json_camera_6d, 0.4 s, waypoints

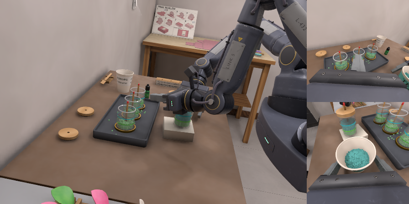R 125 33 1080, -39 79 -47, -91 -26 32, 100. L 4 -16 907, -78 -7 62, 61 -23 75, 0. Base. Camera 462, 12 -91 -39
{"right": {"position": [0.125, 0.033, 1.080], "rotation": [-0.130, -0.555, -0.821, -0.912, -0.259, 0.320], "gripper": 0.100}, "left": {"position": [0.004, -0.016, 0.907], "rotation": [-0.085, -0.971, -0.224, 0.615, -0.228, 0.755], "gripper": 0.000}, "base": [0.000, 0.000, 0.000]}

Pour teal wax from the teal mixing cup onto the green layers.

{"right": {"position": [0.125, 0.033, 1.080], "rotation": [-0.131, -0.556, -0.821, -0.912, -0.258, 0.320], "gripper": 0.054}, "left": {"position": [0.004, -0.016, 0.907], "rotation": [-0.085, -0.971, -0.224, 0.615, -0.228, 0.755], "gripper": 0.000}, "base": [0.000, 0.000, 0.000]}
